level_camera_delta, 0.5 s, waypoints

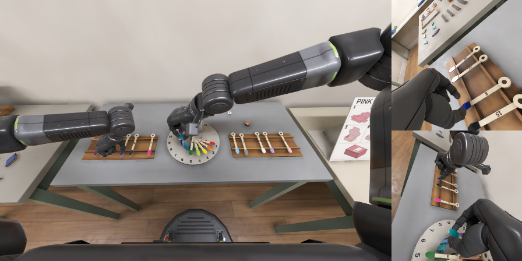R -53 378 286, 0 100 0, -92 0 40, 3, tips 15 33 124, 16 59 125, 7 44 64, -10 41 57, -21 38 54. L -334 490 293, 0 100 0, 100 0 2, 9, tips 15 -30 124, 15 -64 126, 7 -44 74, -9 -40 66, -22 -39 60. Base. Head 0 49. Camera 1389, 0 77 63, 100 0 0

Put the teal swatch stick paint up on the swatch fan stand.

R502501499500500500497t501511497i502490497m500500501r500500500l501501500 L503499501500500500499t500500500i500500500m500500500r500500499l500499500 B500501500 E500499
